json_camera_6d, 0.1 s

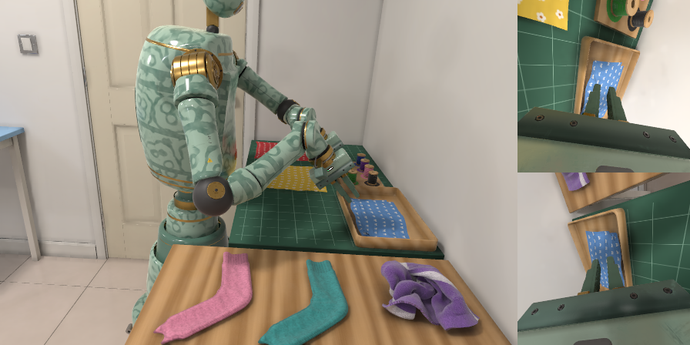R 250 62 1002, 62 74 25, -79 57 25, 14. L 263 -4 1183, 62 75 26, 79 -56 -25, 14. Base. Camera 521, 4 -93 -36
{"right": {"position": [0.250, 0.062, 1.002], "rotation": [-0.043, 0.354, -0.934, -0.785, 0.566, 0.251], "gripper": 0.014}, "left": {"position": [0.263, -0.004, 1.183], "rotation": [0.042, -0.356, 0.934, 0.787, -0.564, -0.251], "gripper": 0.014}, "base": [0.000, 0.000, 0.000]}

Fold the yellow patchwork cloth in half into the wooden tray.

{"right": {"position": [0.242, 0.057, 1.016], "rotation": [-0.047, 0.355, -0.934, -0.807, 0.537, 0.245], "gripper": 0.014}, "left": {"position": [0.256, -0.009, 1.198], "rotation": [0.048, -0.360, 0.932, 0.809, -0.532, -0.248], "gripper": 0.014}, "base": [0.000, 0.000, 0.000]}
